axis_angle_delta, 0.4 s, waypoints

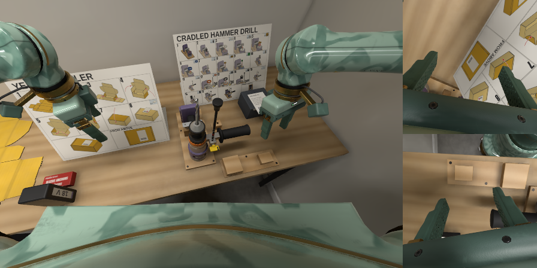R 346 -220 191, -21 -11 -97, -47 88 0, 65. L 354 290 212, 0 -1 -100, 87 49 0, 90. Base. Camera 115 -1 555, 51 -1 -86, -1 -100 0

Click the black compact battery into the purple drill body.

right position: 0.0 0.0 0.0
left position: -3.8 6.3 -2.0; rotation: 0.01 0.01 1.00 25.8
base: 0.0 0.0 0.0
